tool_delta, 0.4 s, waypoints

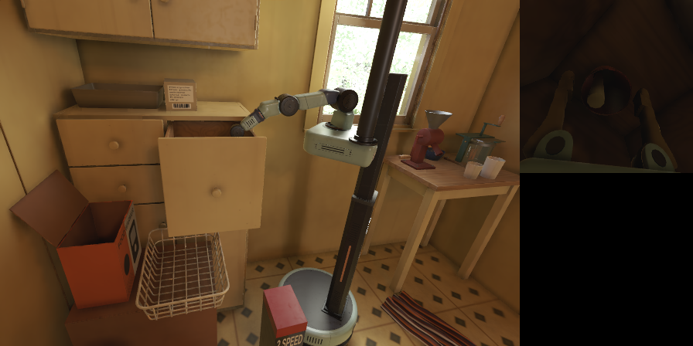R -102 459 846, -15 98 -15, -72 0 70, 95. Camera 1326, 3 41 91, 100 -6 0

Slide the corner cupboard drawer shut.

R503500493500500500500
